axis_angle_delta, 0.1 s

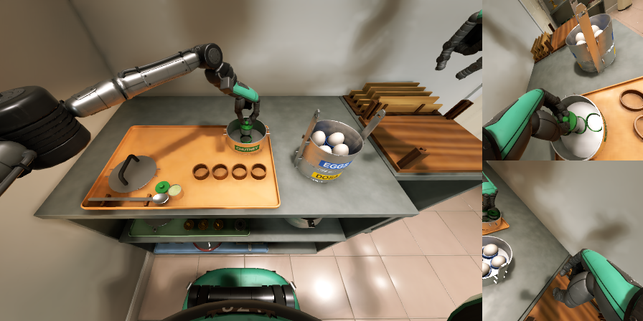R 524 -453 1098, -1 0 -100, 97 26 -1, 15, tips 15 26 125, 15 68 126, 6 43 74, -10 40 66, -22 39 60. L 596 -17 900, -4 3 -100, -34 94 4, 6, tips 14 -37 124, 24 -59 125, 6 -57 125, -10 -41 59, -22 -41 54. Base. Head 0 42. Camera 157 0 1245, 62 0 -79, 0 -100 0

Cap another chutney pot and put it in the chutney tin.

right position: 0.0 0.0 0.0; gripper: 1.4; thumb: 0.0 0.1 -0.1; index: 0.0 0.0 0.0; middle: 0.0 0.0 0.0; ring: 0.0 0.0 0.0; little: 0.1 0.0 0.0
left position: 0.2 0.0 -2.6; rotation: -0.47 0.88 0.00 1.0; gripper: 0.0; thumb: 0.1 -0.6 -0.2; index: 0.0 0.4 -0.1; middle: 0.0 0.2 -0.1; ring: 0.0 0.0 0.0; little: 0.0 0.0 0.0
base: 0.0 0.0 0.0
